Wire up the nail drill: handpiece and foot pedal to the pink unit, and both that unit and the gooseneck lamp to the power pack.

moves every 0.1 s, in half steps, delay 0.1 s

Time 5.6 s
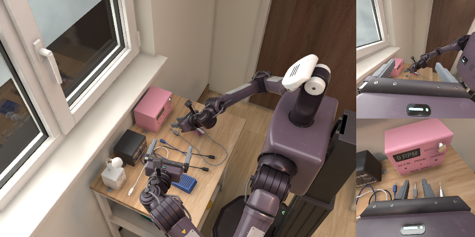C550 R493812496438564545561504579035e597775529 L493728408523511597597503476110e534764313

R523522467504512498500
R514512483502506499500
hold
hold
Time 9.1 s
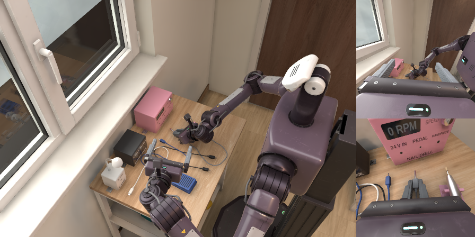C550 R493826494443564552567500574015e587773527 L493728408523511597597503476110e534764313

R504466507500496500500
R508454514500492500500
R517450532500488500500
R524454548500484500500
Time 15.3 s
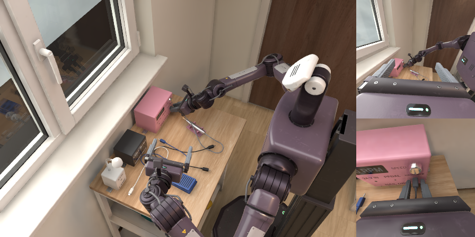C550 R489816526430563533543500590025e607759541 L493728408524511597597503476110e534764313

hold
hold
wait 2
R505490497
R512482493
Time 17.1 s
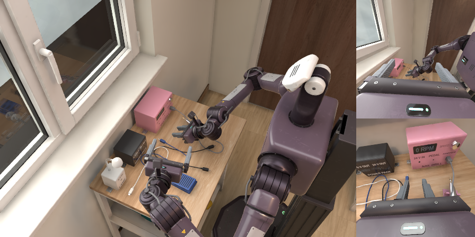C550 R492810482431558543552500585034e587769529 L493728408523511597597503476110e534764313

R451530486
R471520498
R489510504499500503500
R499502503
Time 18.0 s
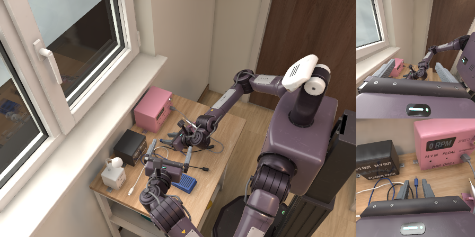C550 R482817479431556545555500584034e575767522 L493728408523511597597503476110e534764313

R492516507
R487524509
R486530512498502501500
R486528512
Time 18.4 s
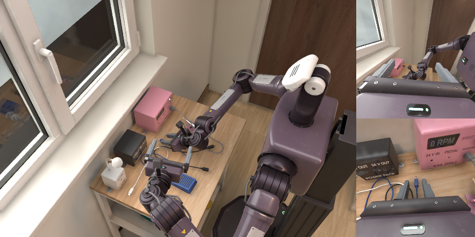C550 R480820480431556546555500584034e573765522 L493728408523511597597503476110e534764313

R489522509
R494514506
R498508505
hold
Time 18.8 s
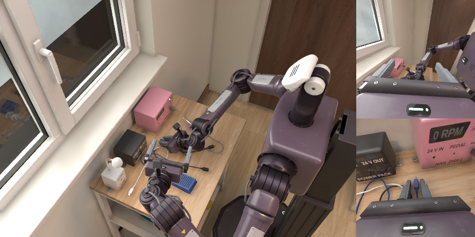C550 R477825482431556546556500583024e571764521 L493728408523511597597503476110e534764313

hold
R503498501500500500476
hold
hold
hold
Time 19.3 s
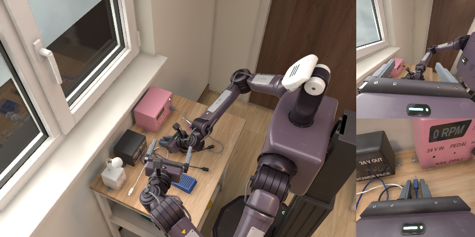C550 R477826482431556546556500583024e571764521 L493728408523511597597503476110e534764313

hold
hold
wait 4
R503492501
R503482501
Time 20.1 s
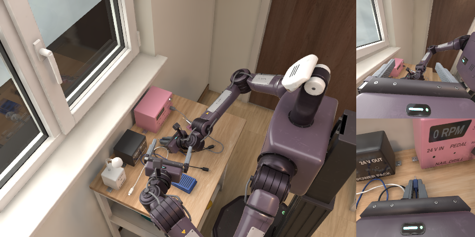C550 R477826482431556546556500583012e571764521 L493728408523511597597503476110e534764313

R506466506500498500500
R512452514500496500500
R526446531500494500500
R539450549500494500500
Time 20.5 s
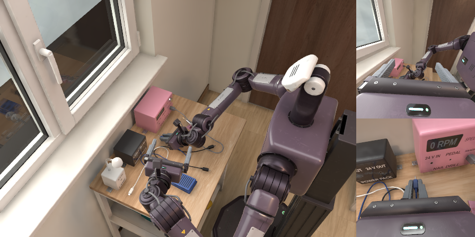C550 R478819484431556545554500584013e574764524 L493728408524511597597503476110e534764313

R545466564500492500500
R545486573500490500500
R535504576500492500500
R522516572500492500500
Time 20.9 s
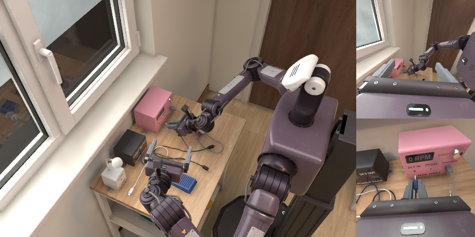C550 R487812497428557540549500587012e587757536 L493728408523511597597503476110e534764313

R504520557
R493518541500496500500
R491510521
R494502510
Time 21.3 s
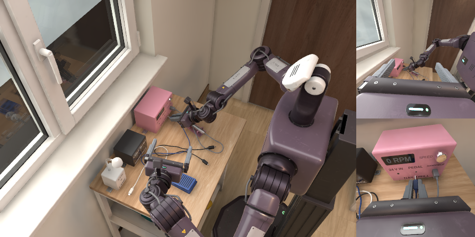C550 R488816510426557537545500589012e593748541 L493728408523511597597503476110e534764313

hold
R502498499
hold
hold
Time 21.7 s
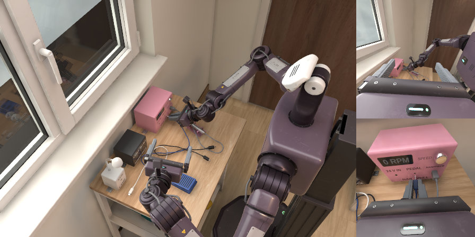C550 R487816511426557537545500590012e593748541 L493728408523511597597503476110e534764313

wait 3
R501498502498500496500
R496498502494498489500
R495498503491498484500
R497500504490500482500
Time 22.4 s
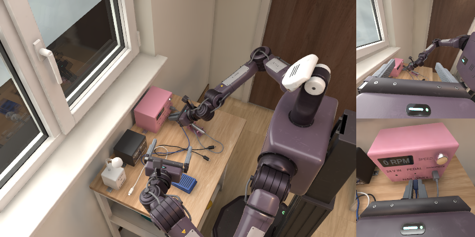C550 R486816511428560535544500590012e593749541 L493728408523511597597503476110e534764313

R497498504490500482500
R496498505493500488500
R494498506
R493498504
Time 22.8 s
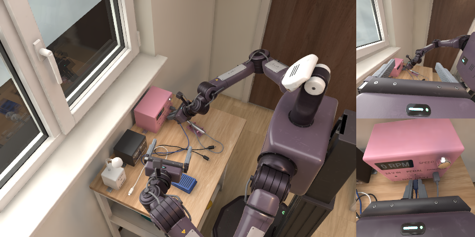C550 R485816512436570531544501590012e591751539 L493728408523511597597503476110e534764313

R491498505
R492498507
R492498507
R489498509
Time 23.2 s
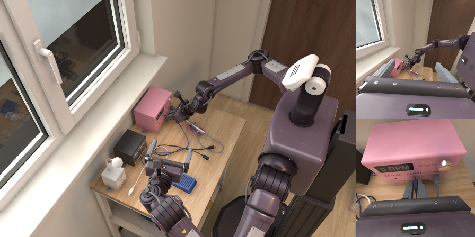C550 R484816512436571531544501590012e589751539 L493728408524511597597503476110e534764313

R486500508
R488500507
R485500510
R482500512
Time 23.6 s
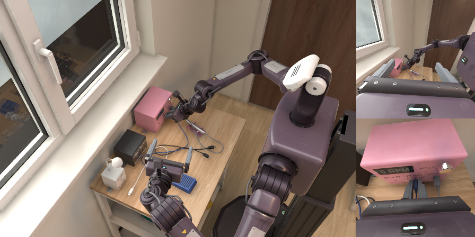C550 R482816513437571531544500590012e588752538 L493728408524511597597503476110e534764313

R481500511
R490500508
R494500506
R497500504
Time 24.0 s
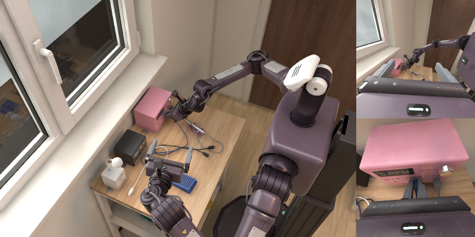C550 R481816514437571530544500590012e588752538 L493728408523511597597503476110e534764313

R503500501
R504500500
R506500499
hold
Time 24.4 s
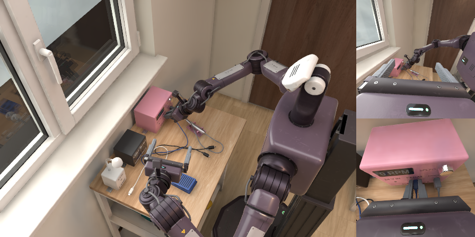C550 R481816514436571531544501590012e588751538 L493728408523511597597503476110e534764313

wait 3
R504498500500500500510
hold
R506498499
hold
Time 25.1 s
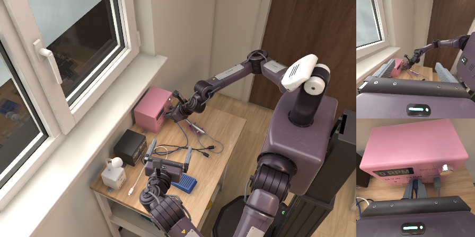C550 R481816513436570531544501590012e589751539 L493728408523511597597503476110e534764313

hold
R503498501
hold
hold
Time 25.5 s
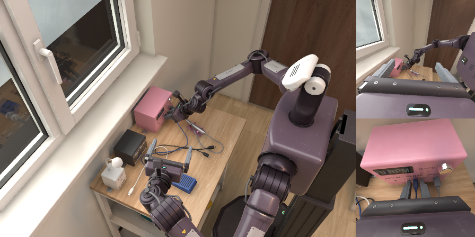C550 R482816513436570531544501590022e589751539 L493728408524511597597503476110e534764313

hold
hold
R506490499 L509506511498506501460
R512480498 L516514525496512502460
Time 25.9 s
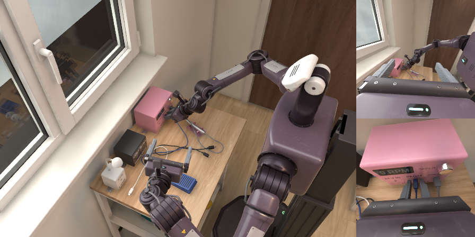C550 R482816513436570531544501590022e589752539 L493729408524511596597503476110e534764313

R529468502501498502500 L524530544492520502460
R543460508 L529542557490528503500
R554460518501498502500 L529548553490528503460e462440501
R557466528502496503500 L524548544493524504461e456462515
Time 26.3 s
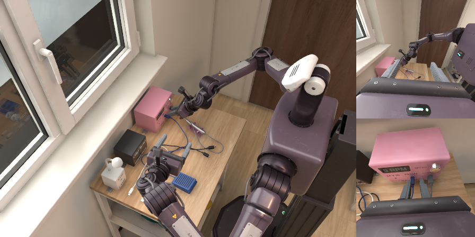C550 R489808514435569530543501590022e594749541 L498736419540517590591502459074e529755311

R559470532502496503500 L525548541493524504500e448480531
R565472539502496503500 L527554545491526505500e437496551
R573472549502496504500 L529560548489530506500
R579474557503496505500 L531568552489534509500e429494578
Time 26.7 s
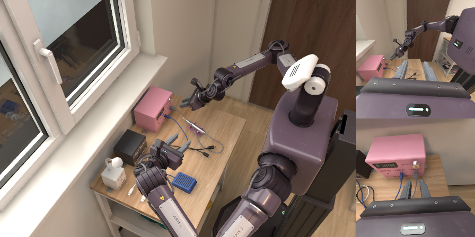C550 R503802522432567530540500592022e611744546 L503748428557524579581502441043e519750318

R582474557501494506500 L532572553490536510500e432474579
R585474558501494506500 L533574551490536510500e438466582
R585474558503494505500 L531574547490534510500e443460587
R583474559503494505500 L530576545491534509500e448452593
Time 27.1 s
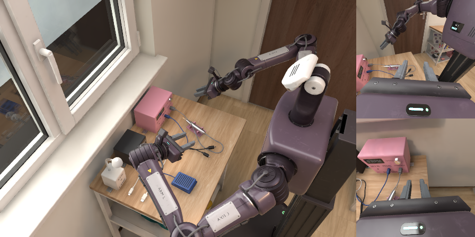C550 R521796535428564528536500593022e638734544 L509764440574533558561502421043e504746335

R580476558501494506500 L527578545492534511500e458448601
R583478559501494506500 L526580543492534511500e463444612
R581478560503496505500 L527580540493534513500e478442617
R579478557503496505500e562470443 L528582537494534515500e490444622
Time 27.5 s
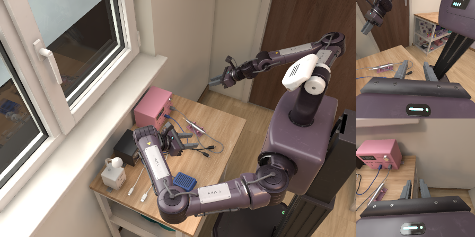C550 R539791549424560525532500595022e661724533 L514782450584542535538501407043e495735357

R573480553502494503500e551478447 L526584534495534512500e504454631
R556484540502496504500 L524584530496534514500e517468630
R537490525 L524584528497534515500e527480622
R517494511501498502500 L526582522498534513500e533492614
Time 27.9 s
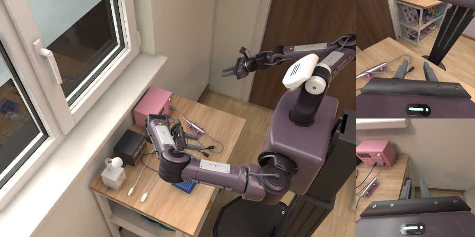C550 R553788560422558524529500596022e673718521 L520800459585551510511501401043e495725385

R505496502 L526578518500532512500e537502596
L521560509500522509500e529508561
L517540502501514506500e519510538
L510520497500506504500
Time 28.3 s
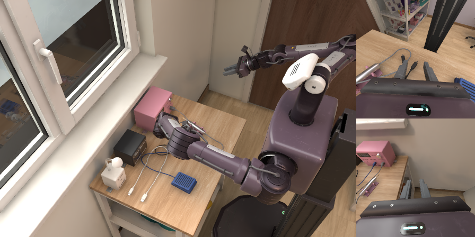C550 R554787561421557523528500596022e674717519 L524815462582557492490500401043e502724405

L505506497
hold
hold
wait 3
R500498496 L502498495
